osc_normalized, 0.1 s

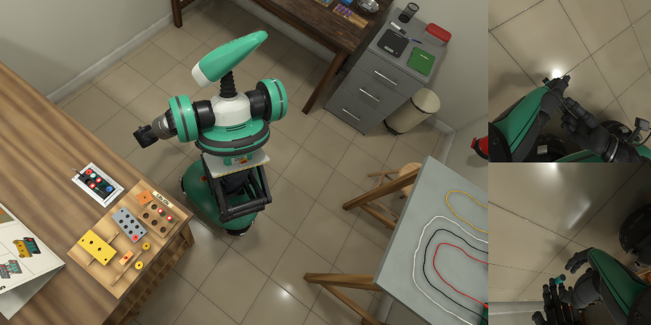R 399 95 204, 77 61 -20, -39 19 -90, 40, tips 15 20 124, 24 74 126, 6 74 125, -10 40 66, -22 39 60. L 392 99 268, -59 -67 -45, -54 -8 84, 29, tips 56 -104 74, 27 -144 97, 7 -153 102, -19 -145 97, -39 -121 88. Base. Camera -439 280 1798, 33 -26 -91, -34 -93 14

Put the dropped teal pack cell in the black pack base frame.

[0.000, 0.000, 0.000, 0.000, 0.000, 0.000, 0.17, 0.000, 0.000, 0.000, 0.000, 0.000, 0.000, 0.000, 0.000, 0.000, 0.000, 0.000, 0.000, 0.000, 0.000, 0.000, -0.003, -0.005, 0.007, 0.000, 0.000, 0.000, 0.40, 0.000, 0.000, 0.000, 0.000, 0.000, 0.000, -0.001, 0.004, 0.012, 0.000, 0.000, 0.000, 0.000, 0.000, 0.000, 0.000, 0.000, 0.000]
